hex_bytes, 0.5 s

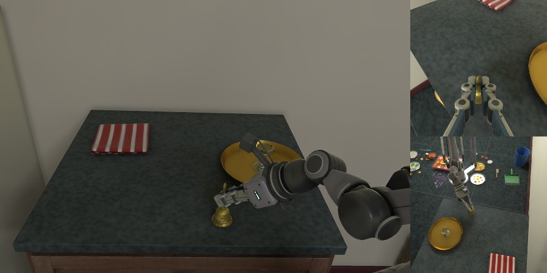R 61 466 543, -58 67 47, 63 1 77, 7. Camera 531, 2 51 86, 100 -4 0

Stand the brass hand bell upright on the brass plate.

90989F7447AC80084CFFF
